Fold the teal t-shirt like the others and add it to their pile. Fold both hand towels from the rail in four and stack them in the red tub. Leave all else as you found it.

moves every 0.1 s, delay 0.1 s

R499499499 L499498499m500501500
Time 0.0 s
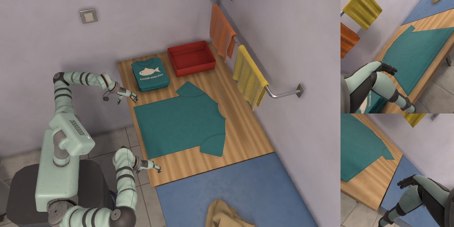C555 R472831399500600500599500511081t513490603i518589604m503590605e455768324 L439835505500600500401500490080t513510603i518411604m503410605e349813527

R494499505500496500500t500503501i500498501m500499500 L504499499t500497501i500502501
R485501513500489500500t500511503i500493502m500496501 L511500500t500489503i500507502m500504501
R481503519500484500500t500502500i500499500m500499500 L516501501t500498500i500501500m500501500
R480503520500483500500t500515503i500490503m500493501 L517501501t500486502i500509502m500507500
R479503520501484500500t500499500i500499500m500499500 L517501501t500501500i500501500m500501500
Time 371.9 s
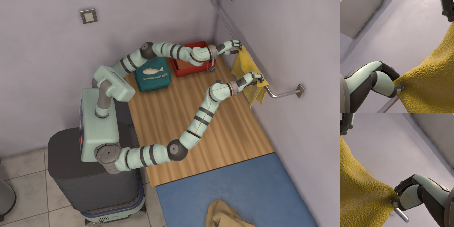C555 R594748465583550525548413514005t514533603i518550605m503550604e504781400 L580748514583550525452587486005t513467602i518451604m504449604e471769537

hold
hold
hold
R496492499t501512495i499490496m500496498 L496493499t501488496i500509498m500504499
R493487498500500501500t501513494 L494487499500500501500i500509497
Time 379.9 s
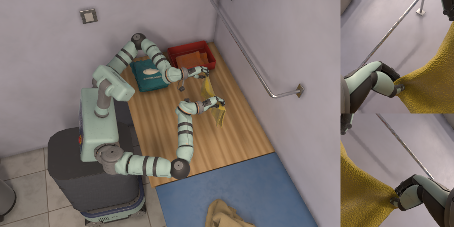C555 R561803475569569520566428520004t513533603i517549604m504548604e507799387 L547803524569569520434572480004t513468603i518452604m504451604e455783570

hold
hold
hold
hold
hold
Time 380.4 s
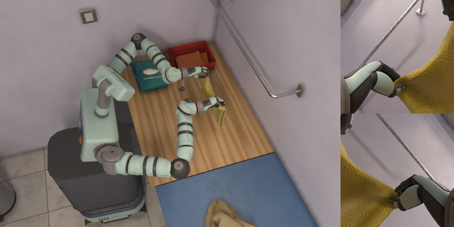C555 R561803475569569520566428520004t513533603i517549604m504548604e507799387 L547803524569569520434572480004t513468603i518452604m504451604e455783570

hold
hold
hold
hold
R499499499 L499500499
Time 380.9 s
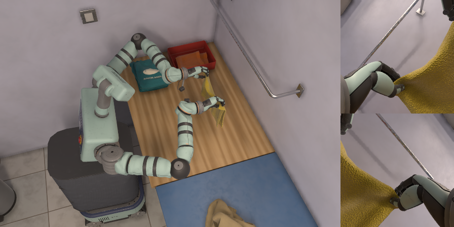C555 R561803475569569520566428520004t513533603i517549604m504548604e507799387 L547803524569569520434572480004t513468603i518452604m504451604e455783570

R500506500500500501500 L501506500500500501500
R502513502 L502512501
R503515502500500501500 L503515502500500501500
R502515501499500502500 L502515501499500502500
R500513501 L500514500
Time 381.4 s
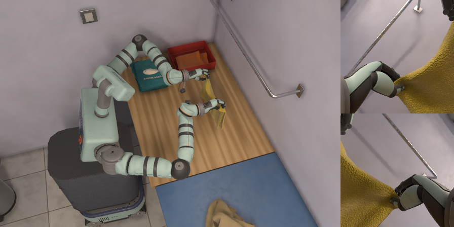C555 R563809476568570520568429520004t513533603i517549604m504548604e507802388 L548810525568571520432571480004t513468603i518452604m504451604e456785570

R499513500500500501500 L499513500500500501500
R499512499500500502500 L498512500500500502500
R498511499499500503500e501502500 L498511500499500503500e501502498
R496511498499500504500 L497511499499500503500
R495511498499500504500 L495510498499500503500
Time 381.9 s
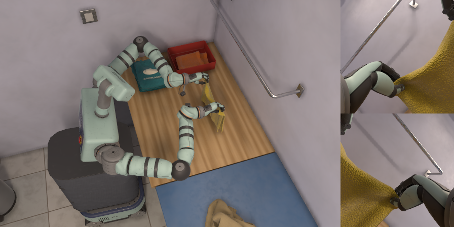C555 R562818476565574519571432521004t513533603i517549604m504548604e507806388 L548818525565574519429568479004t513468603i518452604m504451604e457788570

R494509498499500503500 L493509498499500504500
R493509497499500503500 L493508498499500504500
R493507497498500504500 L492507498499500504500
R492505497498500506500 L491506497498500505500
R489503497498500506500 L490504497498500506500
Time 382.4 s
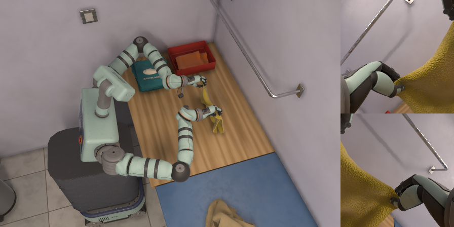C555 R559823475559579517575438522004t513532603i517549604m504548604e507807387 L544823524559579518425562478004t513468603i518452604m504451604e457789571

R488503496498500506500 L488503496498500507500
R487503495498500506500 L487502496498500507500
R486502495498500506500 L487502496498500506500
R487502495498500506500e499495498 L486502496498500506500
R487503496499500507500e499495497 L486503496498500506500
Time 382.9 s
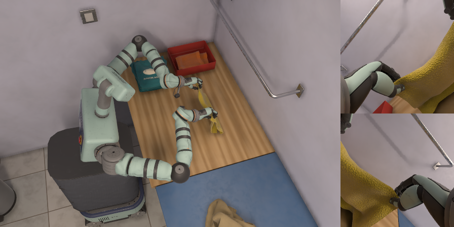C555 R552826472550585514582448525004t513532603i517548604m504548604e507806385 L538826523549586514418551476004t513468603i518453604m504451604e455788572

R486503496498499507500 L486503496498501506500
R486504495498499506500 L486504496499501507500
R487503495498500506500 L487503496499500507500
R486504495498499507500t501516494 L486503495498500506500
R486504495498499506500 L486504496498501506500e498496501
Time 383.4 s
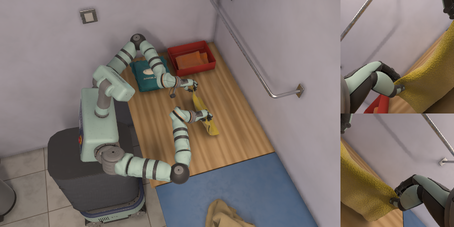C555 R545829470539591512587459527004t513532603i517548604m504548604e506804384 L530829521539592511412540475004t513469604i518453604m504452604e454786573

R486505495498500506500 L486505496498501506500e499497500
R486505496498500506500m500496499 L486506495499501505500e500499501
R486506496498499505500 L486507496499501505500e500500501
R486508496499499505500i500490496 L486507496498501505500
R486509495499499505500m500496498 L486508496498500505500
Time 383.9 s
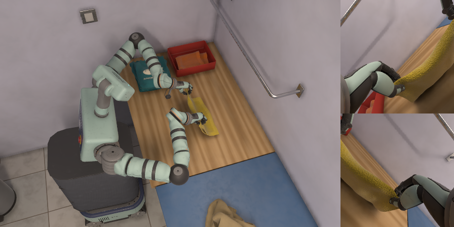C555 R537833468529595509591470530004t513532604i517548604m504547604e506803382 L523833518529595508408530476004t513469604i518453604m504452604e452784573

R486509495498499504500t501517493 L486509495499500505500
R486509496498499504500m500496498 L486510495499501505500
R486511496499499504500 L486511495499501504500
R485512495499500504500 L486512496499501504500
R485513495498500504500 L485513495499501504500
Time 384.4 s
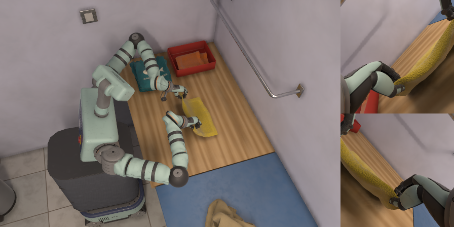C555 R530840466521597507592478532003t514532604i517548604m503547604e505804380 L515840516521598505405522476004t513469604i518453604m504452604e452785574

R486514496498499504500 L485514495499500504500
R486515496499499504500 L486514496499500504500
R486515496499499503500 L487514496499501503500
R487514496499500502500 L487515495500501502500
R487514496499500502500 L488515496500500502500
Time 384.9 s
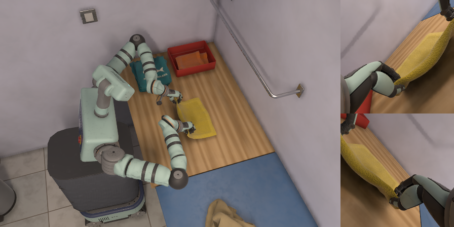C555 R522849463515599505593484533003t514532604i517548604m503547604e505807379 L507849514515599503404515477004t513469604i518453604m504452604e452788574

R488515496 L488515496499500502500
R488516496500500501500 L488516496e505507499
R488516497500500502500 L488515496500500501500
R490514497 L489514496500500502500
R493508498 L493508498
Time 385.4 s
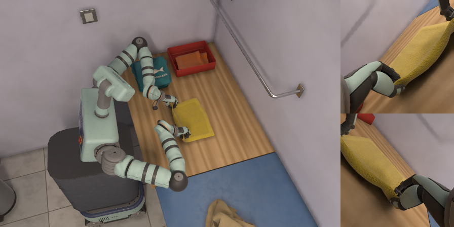C555 R516858462512599505593487533003t514532604i517548604m503547604e505813379 L501858512512599503404513477004t513469604i518453604m504452604e455792574

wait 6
Rt501517493 Lt501484494
Rt501514495i500492498m500497499 Lt501486495i500507498m500502500
R499498499t500505498i500498500m500501500 Lt501487495i500506498
Rt499496500i500505501m500506501 L499498499t501490497i500504499m500501500
R499497500t499497500i500503501m500504501 L499497499t500496498i499500500m500499500
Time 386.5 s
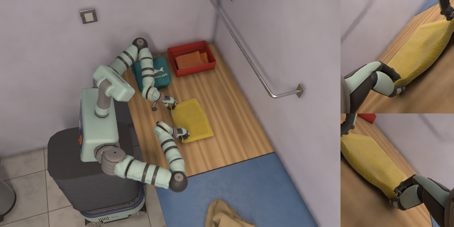C555 R515860461512599504593487533005t514531604i518548605m503548604e505814378 L500860512512599503403512477004t513469604i518453604m504452604e456794574

R499497500t499491500i500509500m500509501 Lt499507500i500491501m500492501
R499496500t499495501i500503501m500502501 L499497500t499503500i500496501m500497501
R499496499t500492500i500507500m500506500 L499496500t499510501i500490501m500492501
R499496499t500498500i500501500m500501500 L499495499t500504501i500497501m500498501
R499495500t500494500i500506500m500507500 L499495499t500508500i500493500m500493500
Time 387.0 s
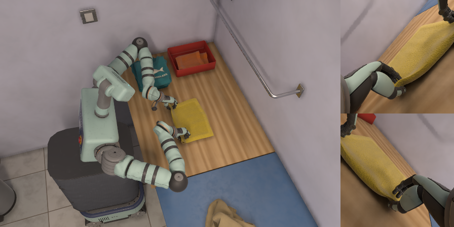C555 R515859461512599504593487533021t513522605i518556606m503556605e505814378 L500859512511599503403512477017t512475604i518445605m504445605e455793574

R499493500499499500500t500499500i500501500m500501500 L500493499500501500500t500501500i500499500m500499500
R500491500499498501500t500494500i500506500m500506500 L500491500500502500500t500506500i500495500m500494500
R500489500500498501500t500499500i500501500m500501500 L500489500500502500500t500501500i500499500m500499500
R500488500t500494500i500506500m500506500 L500488500500502500500t500506500i500494500m500494500
R500487500500498500500t500499500i500501500m500501500 L501487500500502501500t500501500i500499500m500499500
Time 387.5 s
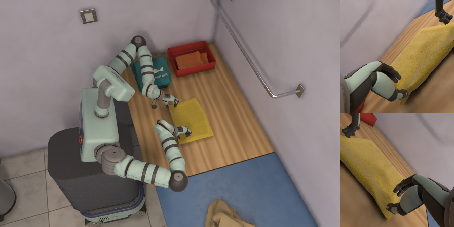C555 R515855461511599504593489536030t512518604i518561605m503561605e505811378 L501855512511599502403512479028t512481605i518440605m504440605e454791574

R500488500t500495500i500505500m500505500 L501487500t500506500i500494500m500494500
R500488500500498501500 L501488500500502500500
R499487501500493501500 L503489502500507501500
R498487502499487501500 L506488504500513502500
R498488504499484501500 L509487507500515502500
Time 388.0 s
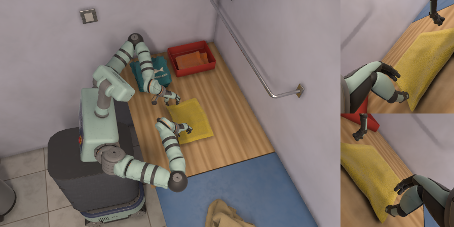C555 R516849462509599504589490544040t512513604i518566605m503566605e504808376 L502849513509600501401509488040t512487605i518434605m504434605e450788576

R498488506499484501500 L512487509500516501500
R497488508499484501500 L515488511500517501500
R496488509499484501500 L517489512500517502500
R496491510499484502500 L517491510500516502500
R496494511499484502500 L516494508500516501500
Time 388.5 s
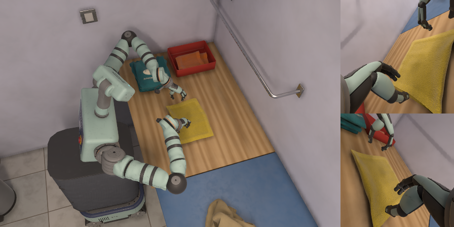C555 R514843466506600504572493570041t512513604i518566605m503566605e503807374 L511843518506600499402506519040t512487604i518434605m504434605e441788581

R495496513499483501500e503503506 L516496507501517501500
R495498515499483501500e503504509 L516498505501517501500e507502497
R494499517499483501500 L516500504501518501500
R492498520499482501500 L516501504501518501500
R492499522499482501500 L516502504501517501500
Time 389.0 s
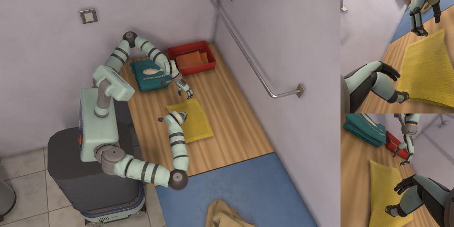C555 R512842475502600503545497589041t512513604i518566605m503566605e505808378 L520843521502600498414503550040t512487604i518434605m504434605e442789581

R492499523499483500500m500499500 L515502504502517501500i500501500m500501500
R492498523499483500500 L512502503502518501500
R492498523499483500500 L510502502501518501500
R491500522499484500500 L508503501500515500500
R492501522500486500500 L506504500500512499500
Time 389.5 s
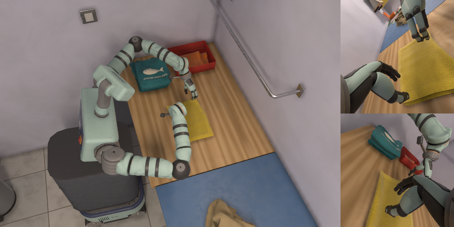C555 R508842488500600500513500599041t512513604i518566605m503565605e508811391 L528845523499600499434500576040t512487604i518435605m504435605e450795578

R492503522500488500500 L505505499501511499500
R492505523500488500500 L505506499501510500500
R493507522501488500500 L505506498500510500500
R493508520501488500500 L504507498500510500500
R494508517501488500500 L502507499500510500500
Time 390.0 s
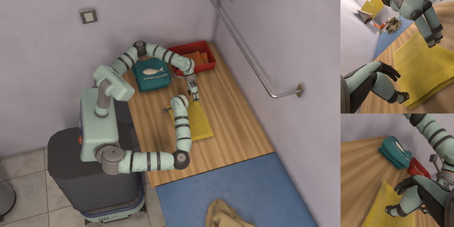C555 R504846501500600500489500599041t512513604i518566605m503565605e508815405 L531849523500600500452500587040t512487604i518435605m504435605e455800575

R494508514500488500500 L501506499500509500500
R495507511500491500500 L500505499500507500500
R497506508501495499500 L499505498
R497507506501497499500 L499505499501502500500
R496507505500498500500 L499504499
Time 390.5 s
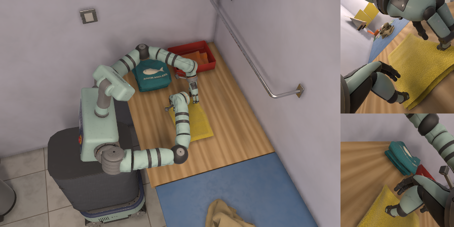C555 R502851508500600500472500596041t512513604i518566605m503565605e507819414 L532853523500600499463500593040t512487604i518435605m504435605e458805573

R498507505500498500500 L499504498500501499500
R498507504500497500500 L499504498500502499500e503502498
R498507502500497500500 L499504499500502500500
R499507501500498500500 L499503499500502500500
R499504500 L499501499
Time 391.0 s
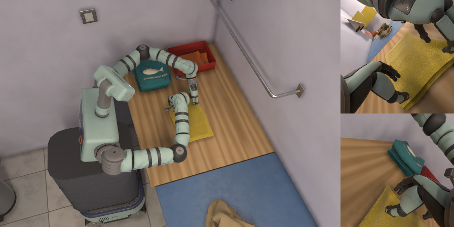C555 R502855511500600500467500595041t512513604i518566605m503565605e506823418 L532856523500600500466500594040t512487604i518435605m504435605e459806573

R498500499501499500500
hold
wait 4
R500498498 L499498498
hold
hold
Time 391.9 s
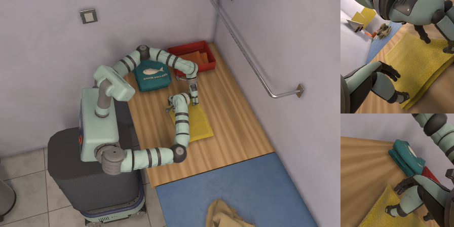C555 R502856511500600501466499594041t512513604i518566605m503565605e505824418 L532857523500600500467500594040t512487604i518435605m504435605e459806573

hold
Re500496501
Re503482499
R499499499e505471498
Re504468499
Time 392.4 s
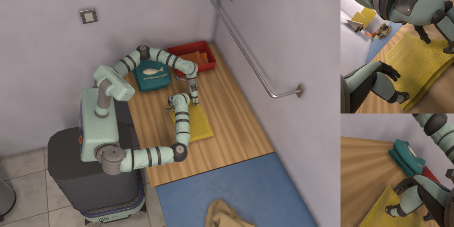C555 R502856511500600500466499594041t512513604i518566605m503565605e506820417 L532857523500600500467500594040t512487604i518435605m504435605e459806572

Re502468501
Re500474502
hold
hold
hold
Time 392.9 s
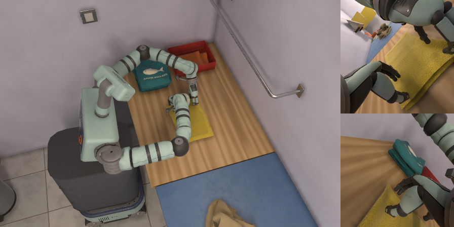C555 R502856511500600501466499594041t512513604i518566605m503565605e507805417 L532857523500600500467500594040t512487604i518435605m504435605e459806572

R500503498 L500503498
R500507498 L499507498
R500507498 L499507498
R499506498 L499506498
R499505499 L499505499
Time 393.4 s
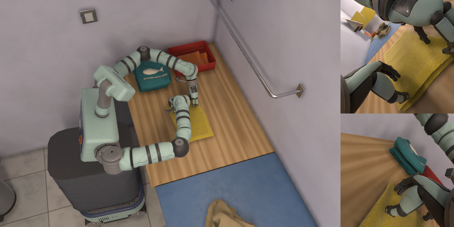C555 R502860511499600501466499594041t512513604i518566605m503565605e507807417 L532860523500600500467500594040t512487604i518435605m504435605e459808572

R499504499 L499504499
R499503499 L499502499
R499502499 L499502499
Rt501501500
Lt501499500
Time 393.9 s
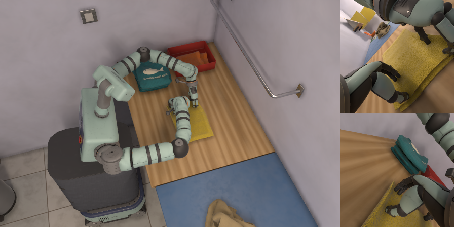C555 R502862511500600501466499594040t512513604i518566605m503565605e507809417 L532862523501600500467501594040t512487604i518435605m504435605e460809572

Ri500499500m501501500 Lm500499500
Li500499500
Rt501503500i500497500m500497500 Lt501497500i500503500m500503500
Rt501505500m500499500 Lt501495500m500501500
R500501499t501512499i500493499m500496500 L499502499t501488499i500508499m500504500
Rt501519496i500488498m500494499 Lt501481496i500512498m500506499
Rt501519495i499487497m500493498 Lt501481495i500513497m500507498
Rt501516496i499489498m500493499 Lt501484496i500511498m500507499
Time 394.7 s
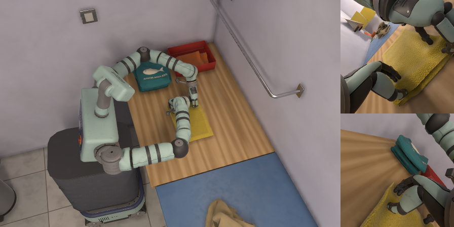C555 R502862511500600501466499594024t513523603i518558605m503561605e507809417 L532862522501600500467501594023t513476603i518442605m504439604e460809572

Rt501511497i500491498m500494499 Lt501490497i499509498m500506499
Ri500494499m500495500 L499500500i499507499m500505500
Rt501506499i500494499m500495500 Lt500495499i499507499m500505500
Rt501506498i500494498m500495499 Lt500494499i500507498m500504500
Rt501507498i500493498m500495499 Lt500493498i500508498m500504500
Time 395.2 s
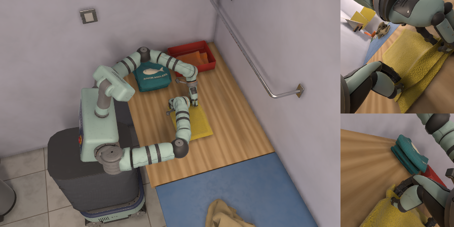C555 R502862511499600501466499594006t513534601i517550603m503554604e507809417 L532862523500600499467501594005t514466601i517449604m504446603e460810572

Rt501508497i500492498m500495499 Lt500492497i500508497m500505499
Li500509497
Rt501509497 Lm500505499
Ri499492497m500496499 Lt500492497
Rt501510497 Li500509497
Ri499491497 Lt500491497
Rt502510496i500491497m500496499 Li499510497m500505499
Rt502510496
Ri500490497m501495499 Lt500490497
Rt502511496 Li500510496m500505498
Lt501489496
Rm500495498 Li500511496
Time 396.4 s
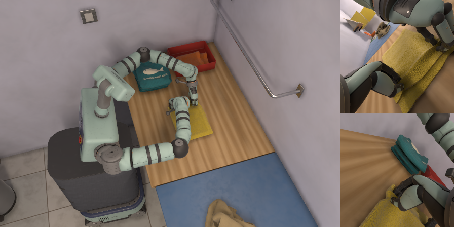C555 R502862511500600501466499594003t513534602i518549604m504550604e507809417 L532862523500600500467501594003t514465602i518450605m503450604e460809572

R499497498t502512495i499490496 L499498499501500501500m501506498
R500494497 L499495498
R500492496501500500500m500495498 L500492497502500501500
R500490496502500500500 L500490496t500489495
R500490495 L500490495502500500500
R500490495501500501500t502513495 L500490495502500500500t500488495
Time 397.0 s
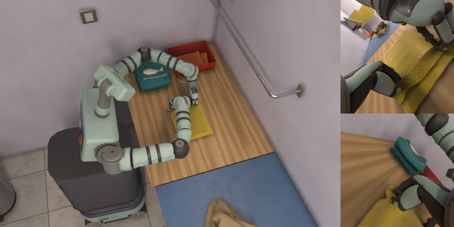C555 R502859510499600502466498594003t513534602i517549604m504549604e508808415 L533859522499600502467498594002t515465602i518451605m504451604e461808571

R500491495502500501500 L501490495i499511496
R501492495 L501491495501500501500
R501491494501500500500i500489496m500495498 L501492494502500501500i499512496
R501491493501500501500 L501492494
R501492493502500501500 L500492493502500500500
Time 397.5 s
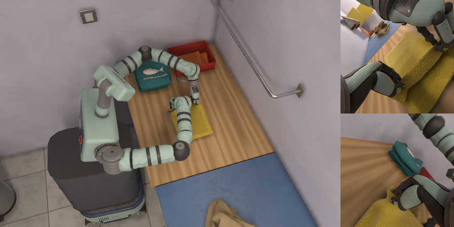C555 R503855508499600504466495594003t513534602i517549605m503549605e508807412 L533855520498600505467495594002t514466602i517451605m504451604e462805569

R501492494 L500491493m500505498
R500494496m501494498 L500494495501500500500
L500497498
R499499499 Lt501487495
Li500512495
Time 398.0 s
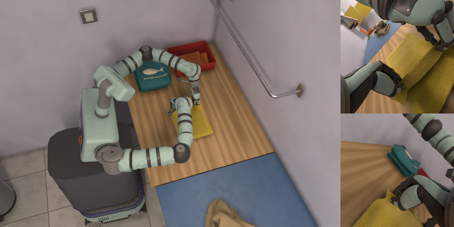C555 R504852505498600506466493594002t513534603i517549605m504549605e508806409 L534852517498600507467493594002t514466603i517451605m504452604e464803568

Rt502514495
R499500500 L498500501
R497504505499500499500 L496504506498500500500
R495508509497500499500i500488495e498499515 L495508509497500499500
R495508509497500499500 L495508509496500498500
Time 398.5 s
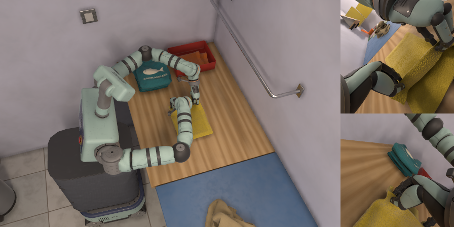C555 R503854507498600505466495594002t513534603i517549605m504549605e508806410 L533854519498600505467495594002t515466603i518451605m504452604e463804569

R496507507497500499500 L496507508
R497505504498500499500t501514494m500493497 L497506505498500499500
R498505502499500499500 L498505502498500500500e500504500
R498505501 L499504501499500500500
R498504501 L499504501
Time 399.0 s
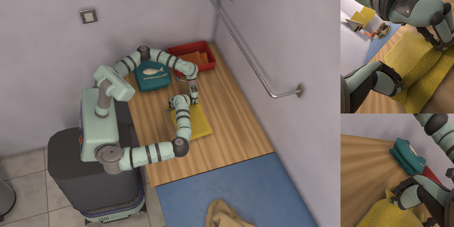C555 R502858510500600500466500594002t514534603i519548605m504549605e507806416 L532858523500600500467500594002t515466603i518451605m504452605e460807572

R499503500 L498504501
R499502500t501513494i498489496m500494497 L498502500i499511496m500505498
Rt500508497i498493497m499496498 L499500499t499493498i499507497m500503499
Rt499496501i499501500m499502500 Lt498504501i499499499m500497500
R499498499t500492501i500505500m499504500 L499498500t498508502i499496500m500495501
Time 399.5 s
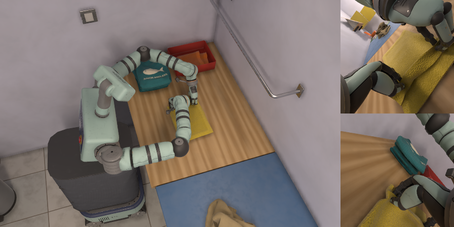C555 R502860511500600500466500594003t513534603i518549605m504549605e507807417 L532860523500600500467500594002t515466603i518451605m504451605e459808572

R499498500t500491501i500505500m500505500 Lt498510501i500495500m500495500
Rt500488501i500508500m500507500 L498497500t499512501i500492500m500493500
R499497500t500495500i500504500m500504500 L498497500t499506500i500496500m500497500
R498497500t500493500i500506500m500507500 L499497500t500507500i500494500m500494500
R498497500t500497500i500503500m500503500 L499497501t500503500i500497500m500497500
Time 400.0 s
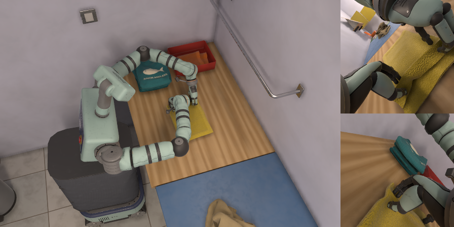C555 R502860512500600500466500594022t513522604i518556605m503556605e507807418 L532860524500600500467500594021t512478604i518444605m504444605e459808573

R499496501t500494500i500506500m500506500 L498496501t500506500i500494500m500493500
R499495502t500497500i500503500m500503500 L498495501t500503500i500497500m500497500
R498494502t500494500i500506500m500506500 L498493501t500506500i500494500m500494500
R498493501t500497500i500503500m500503500 L498493502t500503500i500497500m500497500
R498492502t500493500i500507500m500506500 L498493502t500507500i500493500m500494500
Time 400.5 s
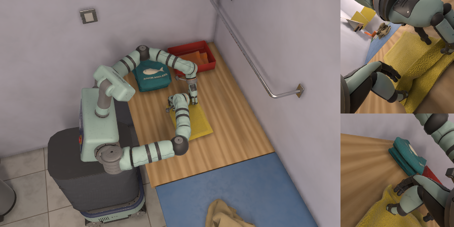C555 R501858513500600500466500594035t513516604i518563605m503563605e507806419 L531858525500600500467500594035t512484604i518437605m504437605e458807573

R498493502 L498493502m500495500
hold
Li500499500
hold
hold
R499503499499500499500m500501500 L498503499499500499500
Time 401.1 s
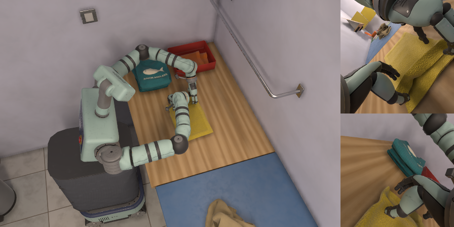C555 R501856514500600500466500594046t512510604i518569605m503568605e507805420 L531857526500600500467500594046t512490604i518432605m504431605e458806574

R499508499497500499500 L497508499497500499500i500499500
R499509499497500499500 L497508499497500499500
R500507499497500499500 L498506499497500499500
R500505499 L498505499
R499504499 L499504499
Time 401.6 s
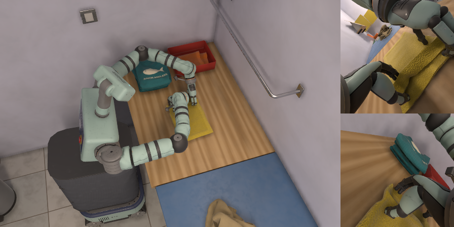C555 R501861514501600495466505594046t512510604i518569605m503569605e506806422 L530861526501600495467505594046t512490604i518431605m504431605e456810575

R499503499 L499503499
R499502498 L499502499
hold
L499501499
Rm501500500 Li500500501
hold
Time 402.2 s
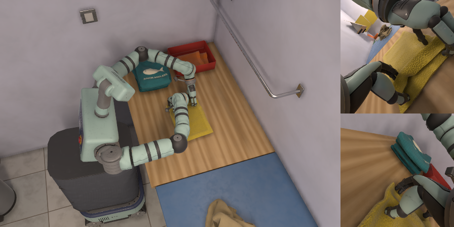C555 R501862514501600496466505594046t512510604i518569605m503569605e506807422 L530862526502600495467505594046t512490604i518431605m504431605e456811575

Rt501503500i500497500m501497500 Lt501497500i500503500m500502500
Rt501505500m500499500 Lt501495500m500501500
Rt501513499i500492500m500496500 L499501499501500500500t501487499i500508499m500504500
R500500499501500500500t502520497i500488499m500494499 L499501499t501480497i500512498m500506499
Rt501520496i499488498m500493499 L499501499502500501500t501481496i500513498m500507499
R499500499501500500500t501516496i499489498m500492499 Lt501485496i500512498m500508499
Rt501511497i500491498m500493499 Lt501490498i500509499m500507500
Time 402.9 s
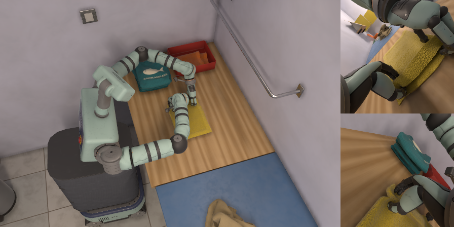C555 R501862514501600496466504594023t513525603i518558604m504563604e506808422 L530862526501600496467504594022t513474602i518441604m504437604e457811575

R499499499501500501500t501508498i500493499m500494499 L499500500502500500500i499508499m500506500
Rt501507499i500493499m500495500 Lt500494499i499507499m500506500
R499499499501500500500t501508498i500493498m500495499 Lt500494498i499508498m500506500
R499499499502500500500t501508498i500492498 L499500500501500501500t501492498i500508498m500506500
Rt501509497i500491497m500495499 L499500500502500501500t501492497i500508498
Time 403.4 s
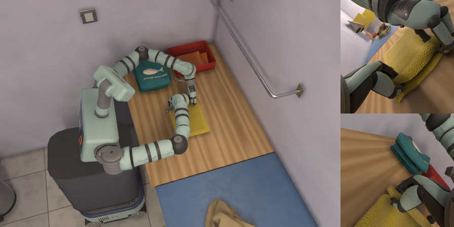C555 R501862514501600498466502594010t514532601i517553604m504555604e506808421 L530862526501600497467503594008t514467601i517448604m504444604e457810575

Ri500491498 Lt501491497i500508498m500505499
R499499499501500500500t501509497 Lt501490497i500509498m500506499
Rm500496499 L499501499501500501500
R499499499501500501500t501510497i499491497m500495499 Lt501489496i500509497
Ri499490497 Lt501488496i500510497m500506499
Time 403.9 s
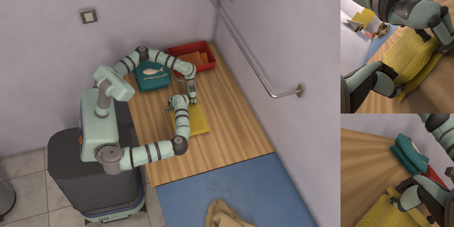C555 R501862514500600500466500594007t514533602i518552604m504553604e507809420 L530862526500600499467501594007t514468602i517449604m504447604e457810574

L499501500501500500500m500506498
Rt501511496 Lt501487495
Ri500489496m500495498 Lm500506498
R500500499 Li499510496
R500499499
R500496498 L499498499
R500493497501500500500 L500495498502500501500
